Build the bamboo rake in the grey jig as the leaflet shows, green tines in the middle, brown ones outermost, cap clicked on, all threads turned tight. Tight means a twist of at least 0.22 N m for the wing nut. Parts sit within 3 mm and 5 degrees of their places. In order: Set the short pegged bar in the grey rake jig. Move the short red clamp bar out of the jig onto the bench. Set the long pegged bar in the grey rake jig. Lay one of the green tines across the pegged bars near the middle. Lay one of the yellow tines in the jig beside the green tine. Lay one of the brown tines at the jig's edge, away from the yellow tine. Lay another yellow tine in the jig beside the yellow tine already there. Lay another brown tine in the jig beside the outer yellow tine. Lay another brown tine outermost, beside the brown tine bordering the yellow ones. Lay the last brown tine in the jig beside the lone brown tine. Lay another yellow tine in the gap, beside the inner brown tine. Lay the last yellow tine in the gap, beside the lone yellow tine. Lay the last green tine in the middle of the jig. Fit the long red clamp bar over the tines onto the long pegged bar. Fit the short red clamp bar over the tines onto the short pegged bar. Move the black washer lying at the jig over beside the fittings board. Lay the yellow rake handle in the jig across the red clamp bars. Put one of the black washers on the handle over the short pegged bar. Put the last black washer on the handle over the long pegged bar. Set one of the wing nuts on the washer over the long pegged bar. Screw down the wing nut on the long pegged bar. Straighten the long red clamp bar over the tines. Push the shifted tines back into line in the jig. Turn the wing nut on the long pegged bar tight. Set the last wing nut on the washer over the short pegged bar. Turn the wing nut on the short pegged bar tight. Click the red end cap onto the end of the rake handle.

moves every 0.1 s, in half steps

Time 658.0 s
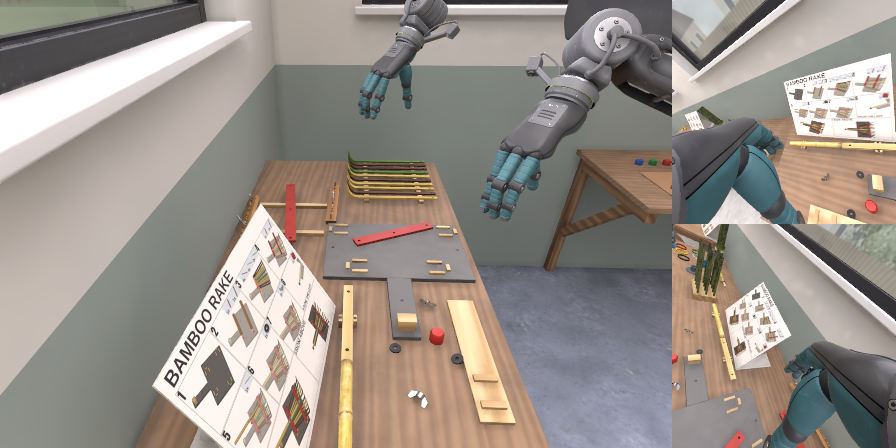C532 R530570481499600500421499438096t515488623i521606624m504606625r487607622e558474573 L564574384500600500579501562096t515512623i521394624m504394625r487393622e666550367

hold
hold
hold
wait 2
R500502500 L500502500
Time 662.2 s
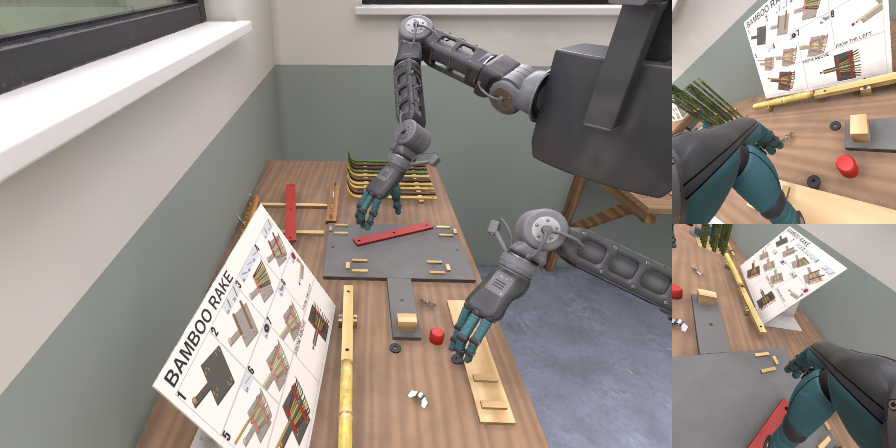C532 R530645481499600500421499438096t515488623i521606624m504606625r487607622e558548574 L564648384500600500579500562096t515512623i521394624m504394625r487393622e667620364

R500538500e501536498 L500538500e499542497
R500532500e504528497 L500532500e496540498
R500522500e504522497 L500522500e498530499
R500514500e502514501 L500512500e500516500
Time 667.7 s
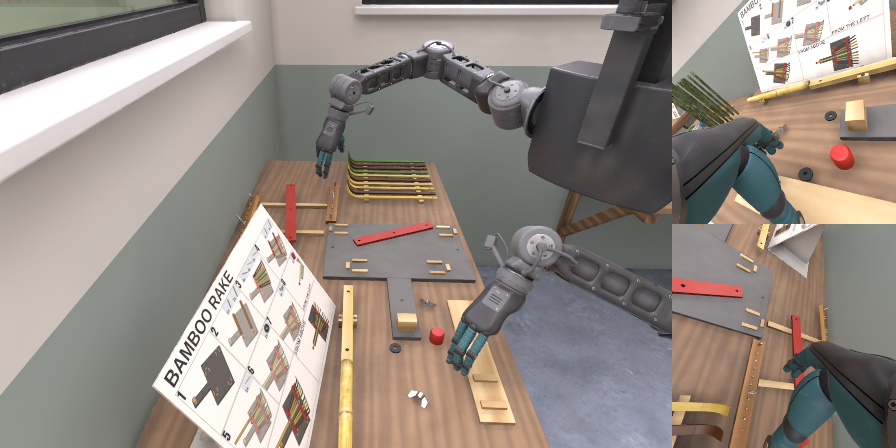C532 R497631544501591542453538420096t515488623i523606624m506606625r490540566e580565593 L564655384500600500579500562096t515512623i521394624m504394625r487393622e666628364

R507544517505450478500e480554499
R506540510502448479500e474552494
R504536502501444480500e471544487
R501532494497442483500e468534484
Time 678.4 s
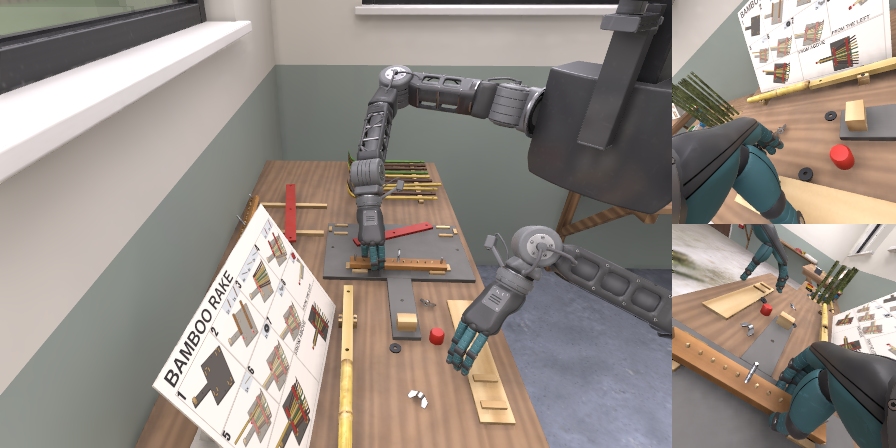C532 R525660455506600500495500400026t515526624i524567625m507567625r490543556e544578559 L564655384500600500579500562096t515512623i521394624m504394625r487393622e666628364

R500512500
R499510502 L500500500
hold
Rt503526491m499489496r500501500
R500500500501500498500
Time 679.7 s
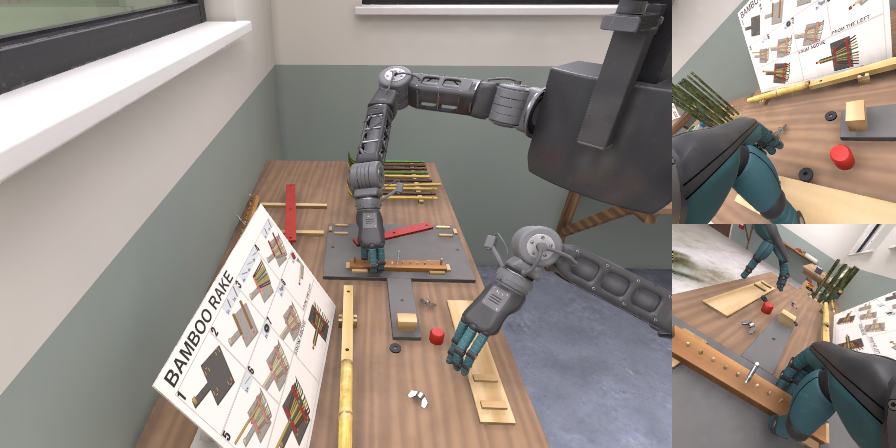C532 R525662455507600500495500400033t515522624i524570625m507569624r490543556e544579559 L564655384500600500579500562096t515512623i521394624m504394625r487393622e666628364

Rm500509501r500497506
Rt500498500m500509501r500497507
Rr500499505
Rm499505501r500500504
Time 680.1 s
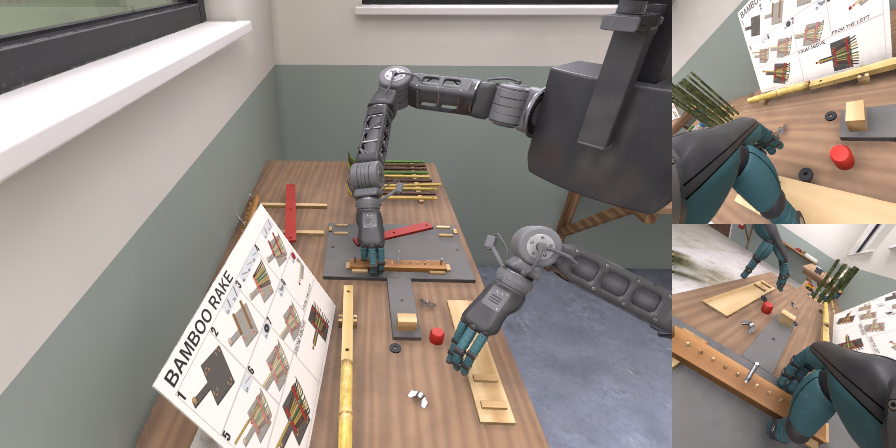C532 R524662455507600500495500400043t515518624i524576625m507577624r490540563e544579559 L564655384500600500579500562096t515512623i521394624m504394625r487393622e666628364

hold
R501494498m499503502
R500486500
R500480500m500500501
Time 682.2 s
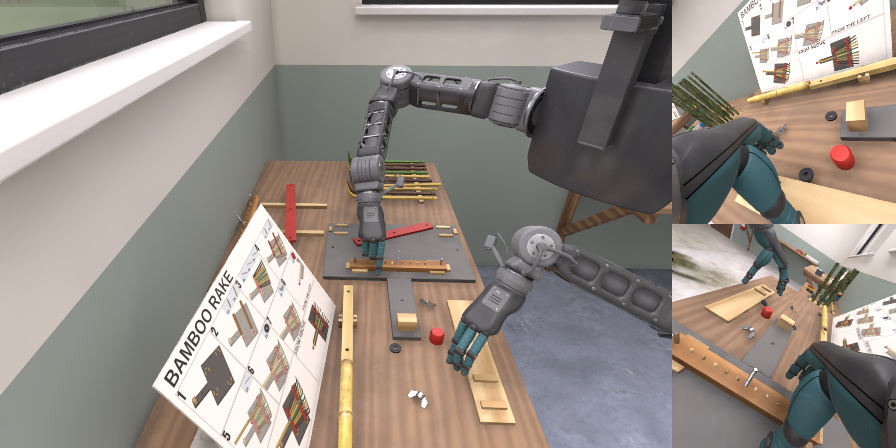C532 R525658457506600500496500400052t515503624i515595626m506543575r490540566e545578561 L564655384499600500579500562096t515512623i521394624m504394625r487393622e666628364

R518500545499486502500t500510491i500489494
R525500565499480502500t501511484i500488486
R534500583500474504500t501510486i501489484
R538502593500470504500t500504492i501492489
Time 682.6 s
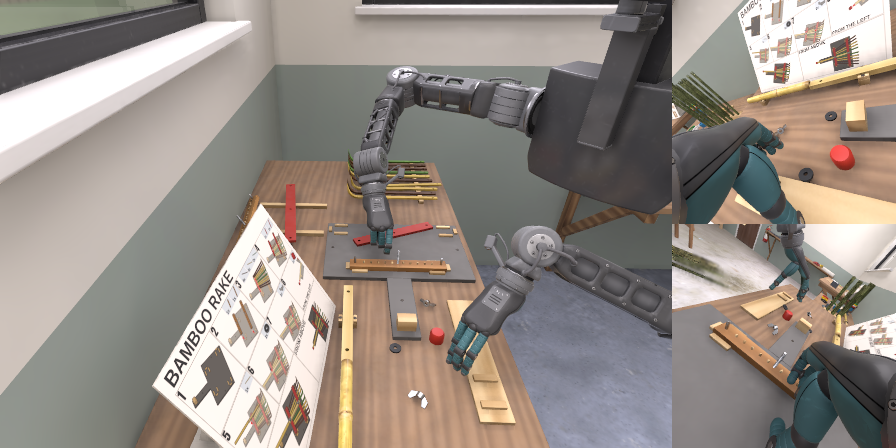C532 R531658471503600500511500401030t516516608i516578610m506543575r490540566e552581572 L564655384499600500579500562096t515512623i521394624m504394625r487393622e666628364

R540504597500468504500t500503497i501497496
R539506592498470504500i500500499
R533506580498474504500t500506499i501496499m500500498r500500499
R526508563501480503500t500501500i500499500m500500499r500500501
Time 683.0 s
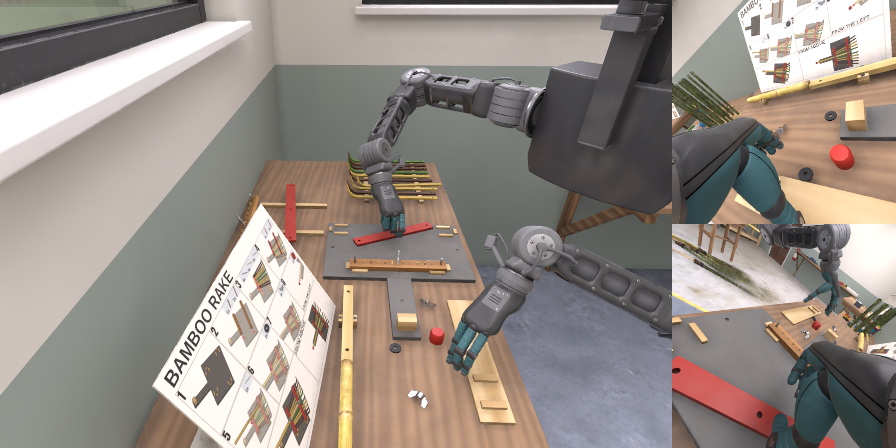C532 R538659489500600499531499405024t516520606i517575607m506543573r490540565e566585586 L564655384500600500579500562096t515512623i521394624m504394625r487393622e666628364

R515510541501486503500m500500501r500500501
R507510522m500500501
R503506508500496500500
hold
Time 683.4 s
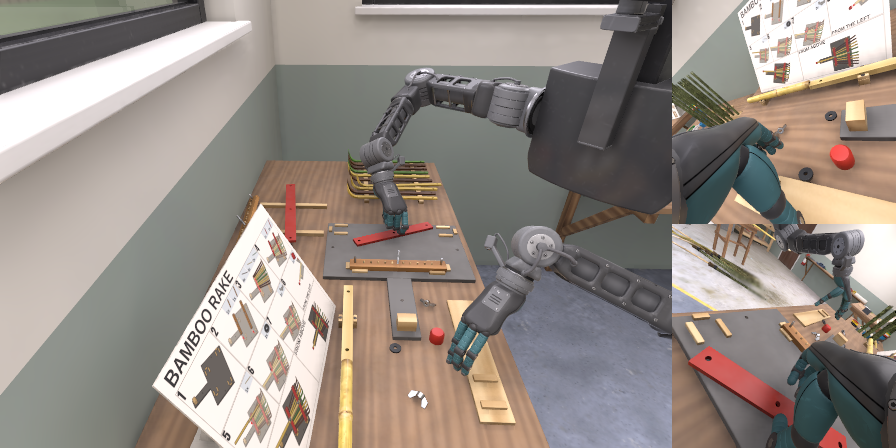C532 R540661493499600500536500407026t516518607i516575608m506543574r490540566e570586589 L564655384500600500579500562096t515512623i521394624m504394625r487393622e666628364

hold
R500510500
R500522500
R500528500
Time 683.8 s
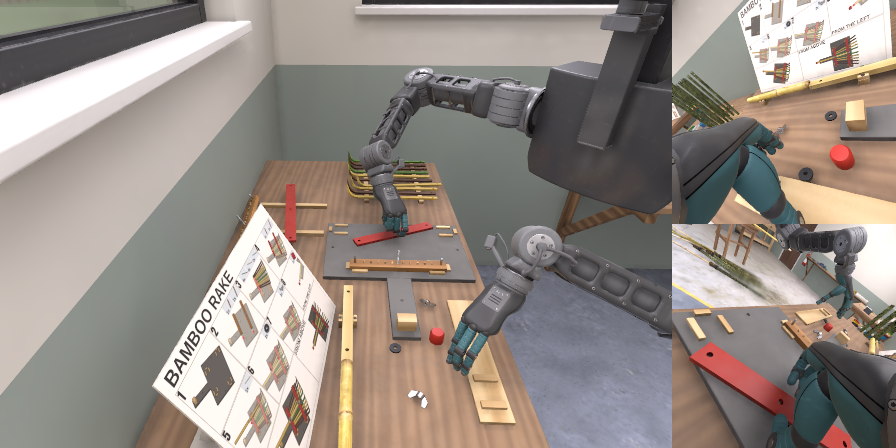C532 R540663493500600500536500407026t516518607i516575608m506543574r490540566e569585588 L564655384500600500579500562096t515512623i521394624m504394625r487393622e666628364

R498526499503500499500
R497516501
hold
R502502501
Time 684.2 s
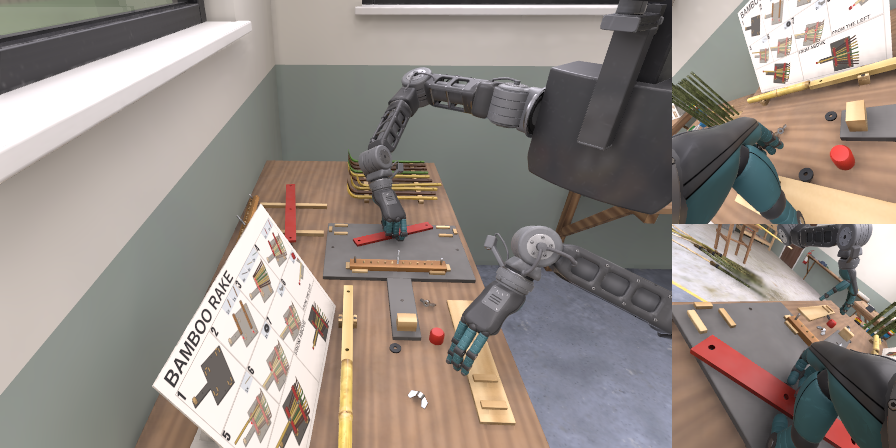C532 R540666493500600501536501407026t516518607i516575608m506543574r490540566e567585587 L564655384500600500579500562096t515512623i521394624m504394625r487393622e666628364

Rt501505500i501495500
hold
R500500500t500504500i500495500
Ri500495500
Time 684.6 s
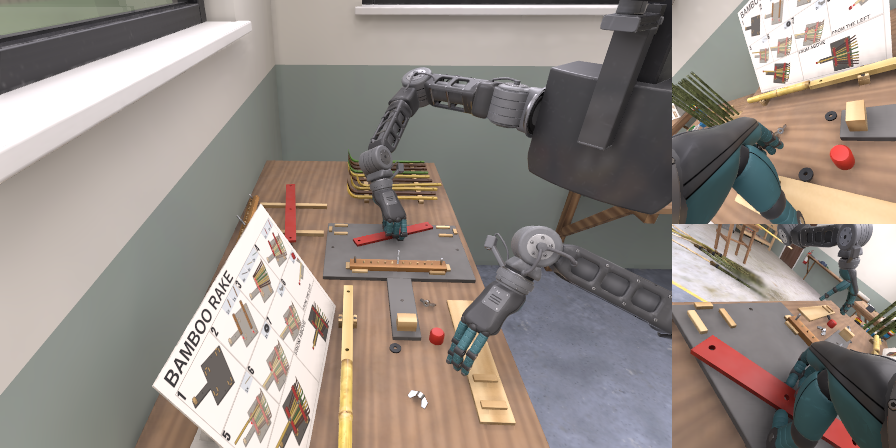C532 R540666493500600501536501407019t517523607i517570608m506543574r490540566e567585587 L564655384500600500579500562096t515512623i521394624m504394625r487393622e666628364

Ri501495500
Rt500502500i500498500
Rt500501499i500499499r500500499
Rt500504498i500496498m500500497r500500497
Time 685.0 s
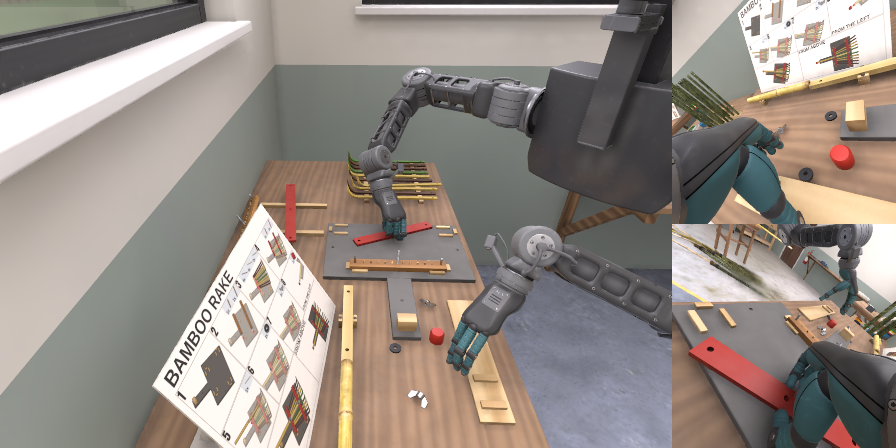C532 R540666493500600501536501407017t517523607i517568608m506543574r490540566e567585587 L564655384500600500579500562096t515512623i521394624m504394625r487393622e666628364

Rt500506497i501493497
Rt501506498m500500497r500500497
Rt501507498i501491497m500500497r500500497
Rm500500497
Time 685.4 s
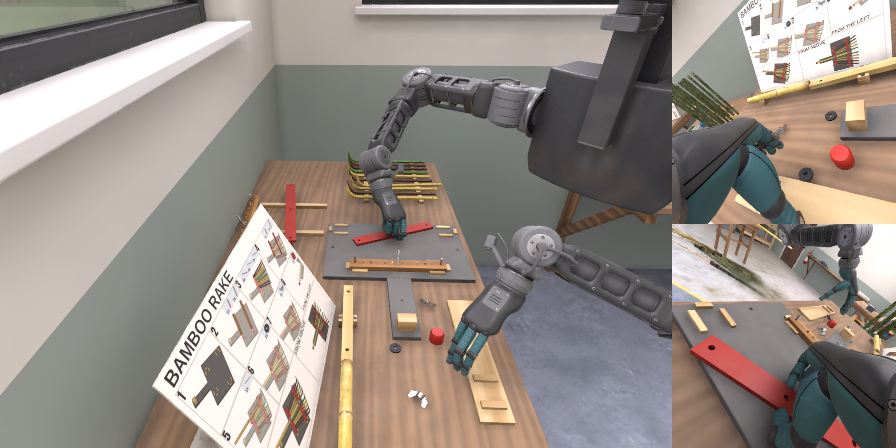C532 R540666493500600501536501407016t517525606i517567607m506544570r490540562e567585587 L564655384500600500579500562096t515512623i521394624m504394625r487393622e666628364

Rm500500497r500500497
Rm500500497
Rm500500497r500501497
R500498500
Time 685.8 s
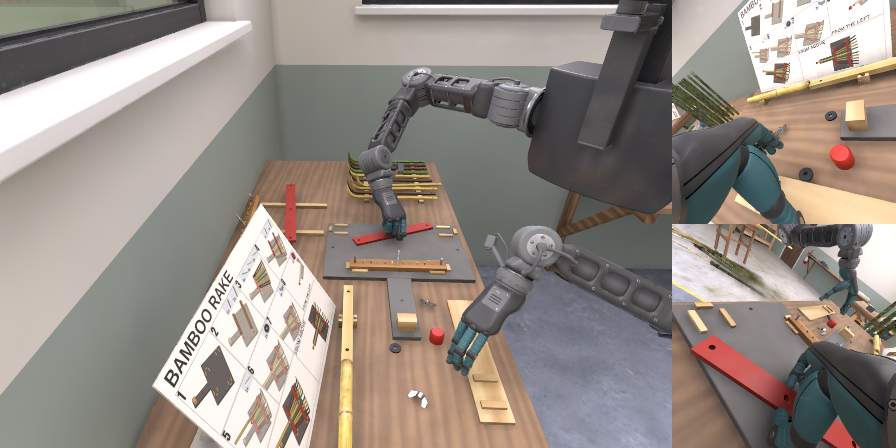C532 R540666493500600501536501407016t517525607i517567608m506544566r490541558e567585587 L564655384500600500579500562096t515512623i521394624m504394625r487393622e666628364

R500488500m500500497r500501498
R500474500
R498452499m500501498r500501498
R496434503500502500500
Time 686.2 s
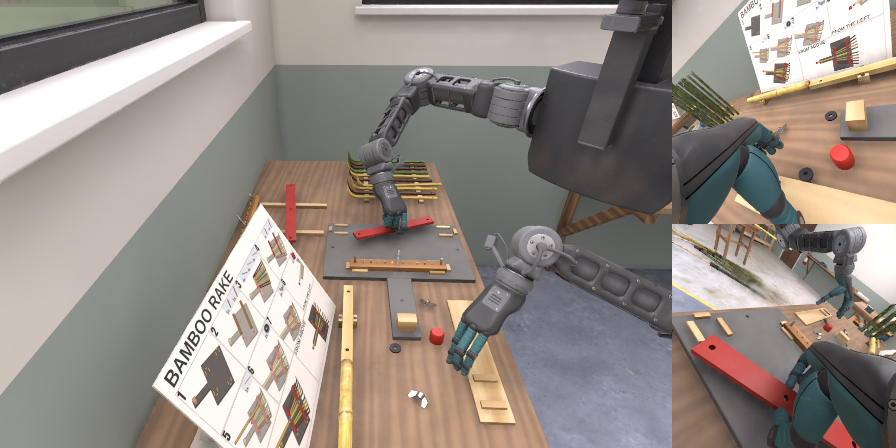C532 R540659493500600501536501407016t518525607i517567608m506544563r490542556e569585588 L564655384500600500579500562096t515512623i521394624m504394625r487393622e666628364

R488414519500506500500e536512523
R477406540501512498500e549518532
R458432573501524498500e564520537
R441470602500534500500e573518537
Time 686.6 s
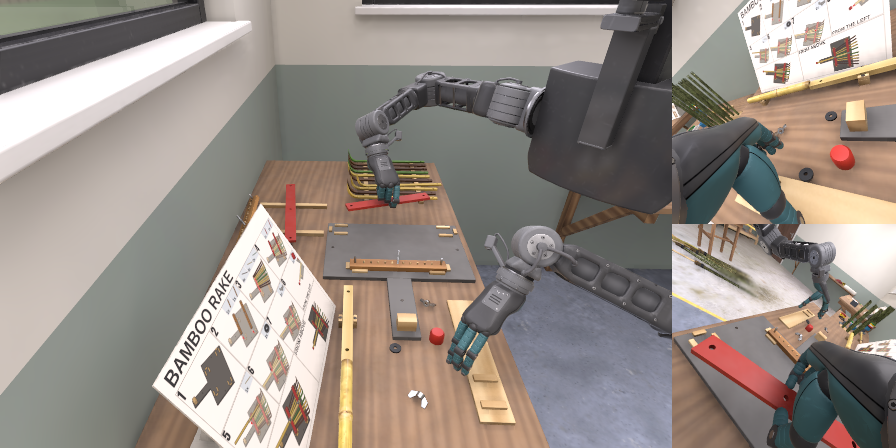C532 R534644504500600501524501403016t518525607i517567608m506545563r490542556e578588594 L564655384499600500579500562096t515512623i521394624m504394625r487393622e666628364

R430496619500538500500e571518532
R429500621500538500500e562516525
R428500618500538500500e548516516
R428500618502538501500
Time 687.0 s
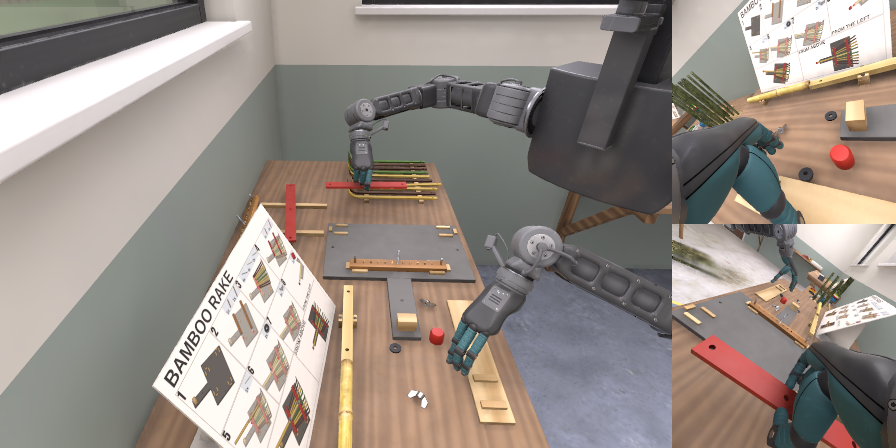C532 R520644529501600500497500400016t518525607i517567608m506545563r490542556e592592599 L564655384499600500579500562096t515512623i521394624m504394625r487393622e666628364

R430500619502538501500
R430502619502538501500
R430500619500538500500e508506502
R428498618500538500500e496506498
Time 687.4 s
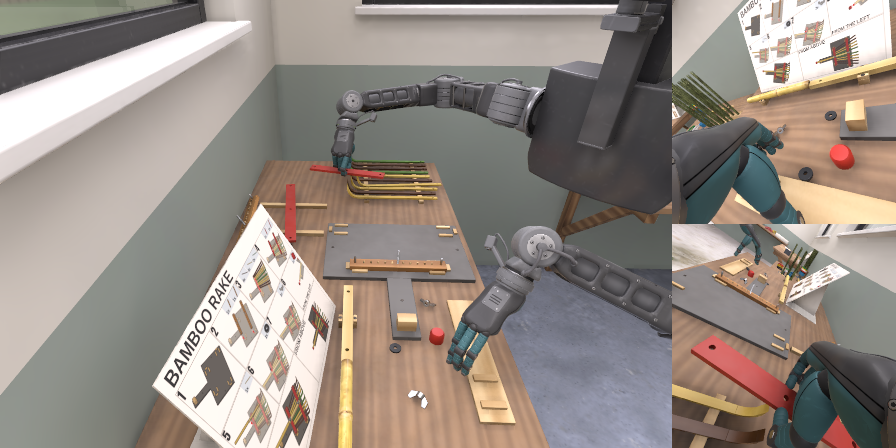C532 R506644554501600499470500405016t518525607i517567608m506545563r490542556e595592600 L564655384500600500579500562096t515512623i521394624m504394625r487393622e666628364

R430500619502538501500e488502496
R430500619502538501500e480496494
R428504618502538501500e473496491
R432516611502536501500
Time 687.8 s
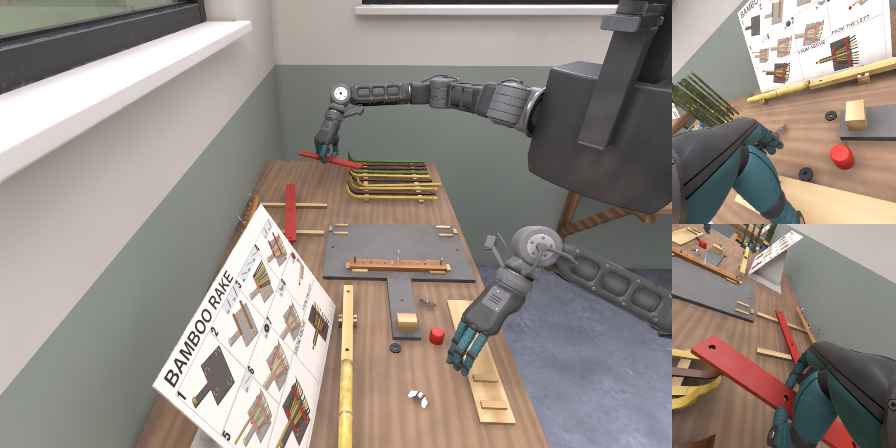C532 R492644579501600499445500416016t518525607i517567608m506545563r490542556e591592599 L564655384499600500579500562096t515512623i521394624m504394625r487393622e666628364

R449556582502528501500
R468594549501516503500
R486606522501508503500
R497592505502502501500
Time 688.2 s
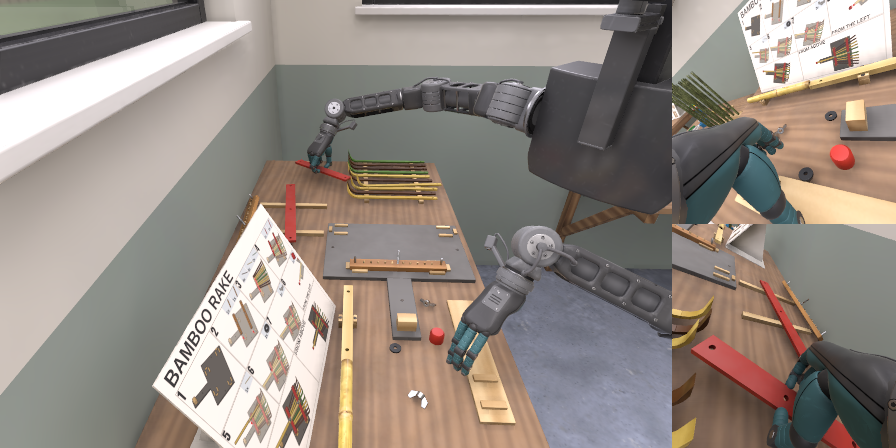C532 R486662588500600499436499423016t518525607i517567608m506545563r490542556e585593596 L564655384500600500579500562096t515512623i521394624m504394625r487393622e666628364

R498564499
R498538499t499505498i501493497r500501500
R500518500t500502499i501498499r500501500
Rt500499500i500501500r500499500
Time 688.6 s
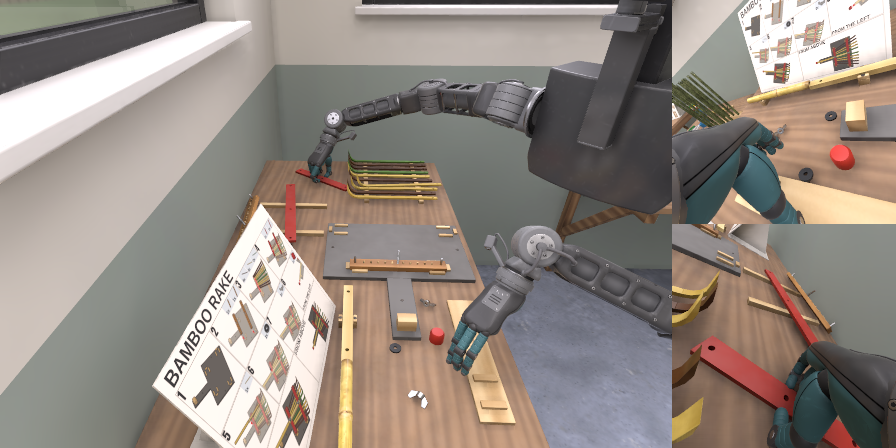C532 R486669588500600500437500422016t517525607i517568608m506545563r490543555e582595595 L564655384500600500579500562096t515512623i521394624m504394625r487393622e666628364

Rt500496500i500503500r500499500
Rt499494501i499505500
Rt499493500i499507500m500499505r500499505
Rt499497500i499505500m500500506r500498507
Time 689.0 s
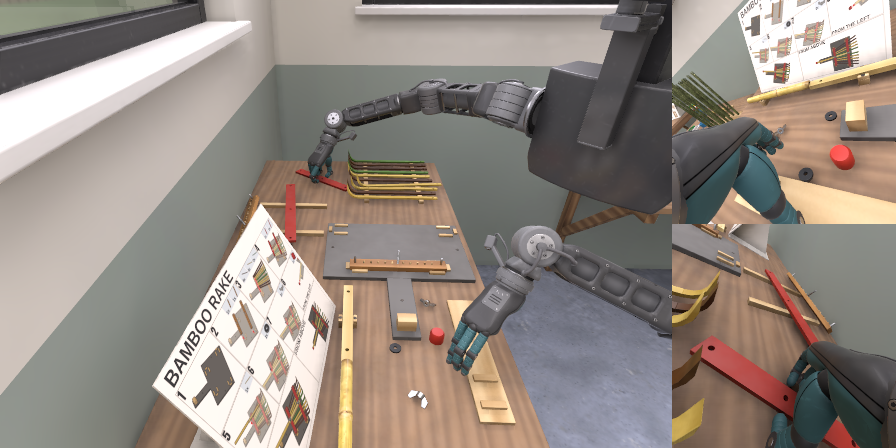C532 R486669588500600500437500422026t517518607i516575608m506544566r490541558e583595595 L564655384500600500579500562096t515512623i521394624m504394625r487393622e666628364

Rm500500506r500499508
Rm500500506
Rm500499505r500500503
hold
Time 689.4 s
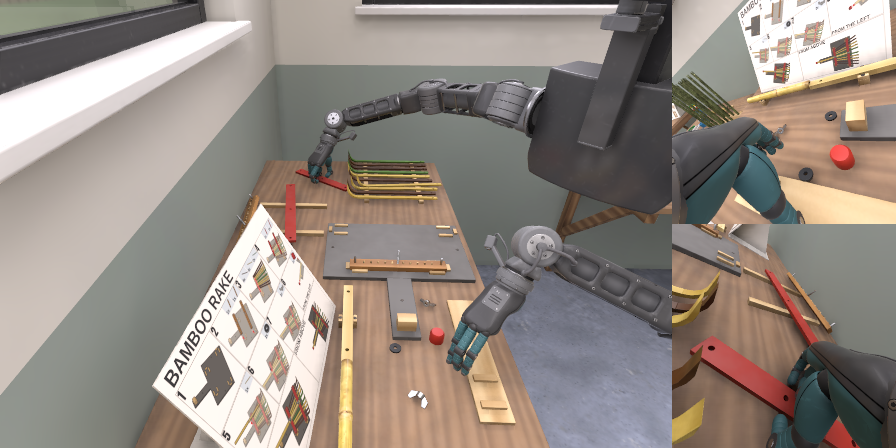C532 R486669588500600500437500422027t516518607i516576608m506543573r490540565e583595595 L564655384500600500579500562096t515512623i521394624m504394625r487393622e666628364

hold
R500492500r500500501
R498484499
R500474500
R499468502
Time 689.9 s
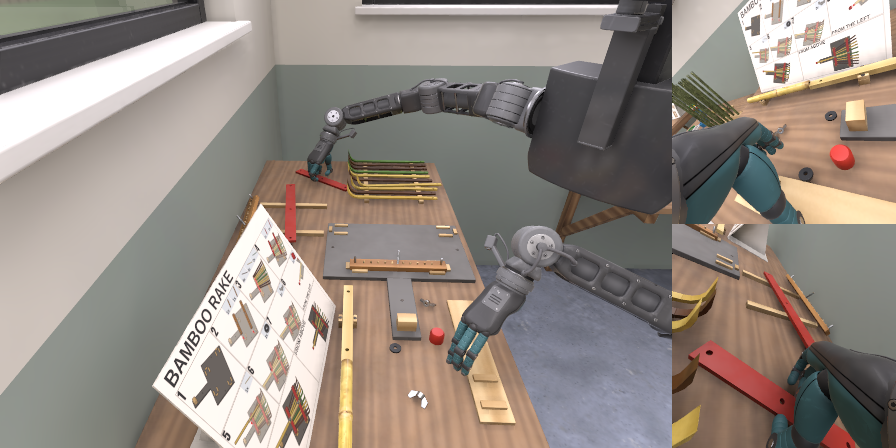C532 R486666588500600500437500422027t516518607i516576608m506543574r490540566e583594596 L564655384500600500579500562096t515512623i521394624m504394625r487393622e666628364

R501470503
R500478500
R500488500
R500496500
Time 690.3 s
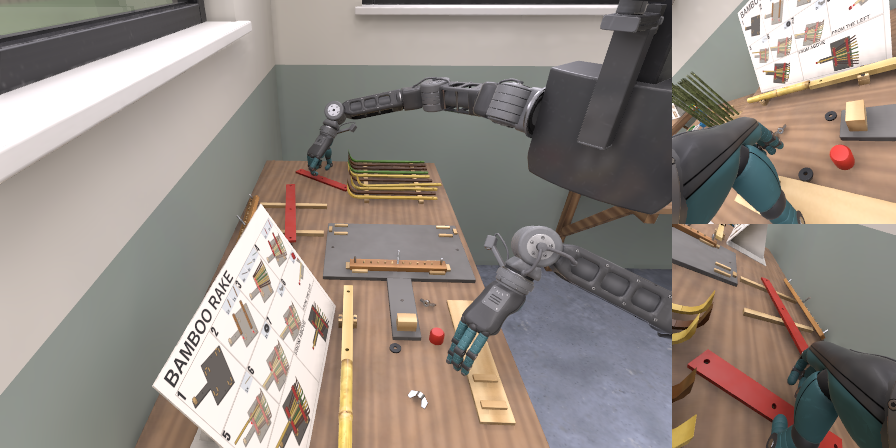C532 R486661588500600500437500422027t516518607i516576608m506543574r490540566e584593596 L564655384500600500579500562096t515512623i521394624m504394625r487393622e666628364

hold
hold
Rt500500501i500501502m500500502
Rt501496508i500507510m500501512
Rt503486515i502518516m499510532
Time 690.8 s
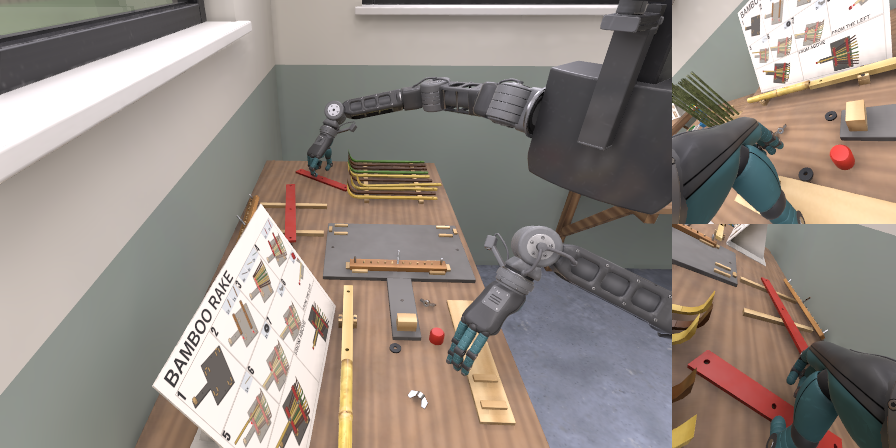C532 R486661588500600500437500422032t517515613i516582616m506543583r490540566e584593596 L564655384500600500579500562096t515512623i521394624m504394625r487393622e666628364

Rt499476514i505524512m499539545
Rt499476507i507519505m501559536
Rt498486501m501544516
Rt499495500i503503500m501525502
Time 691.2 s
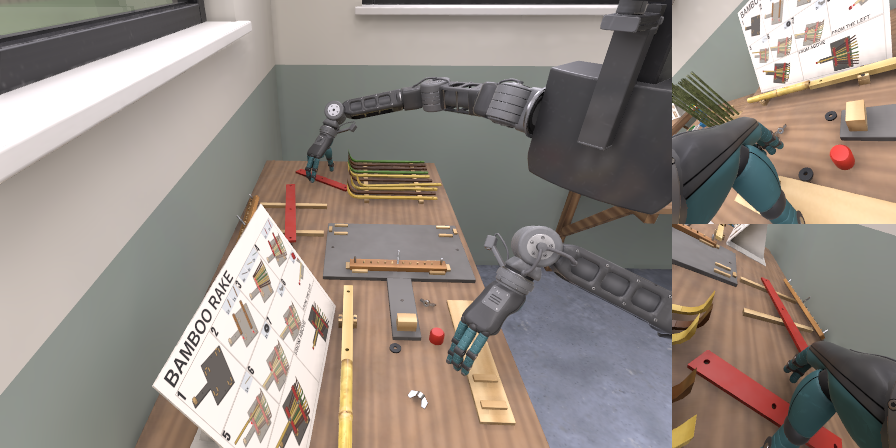C532 R486661588500600500437500422096t516490623i523605624m506598626r490540566e584593596 L564655384500600500579500562096t515512623i521394624m504394625r487393622e666628364

Rt499497500m500510500
Rm500506500
hold
hold
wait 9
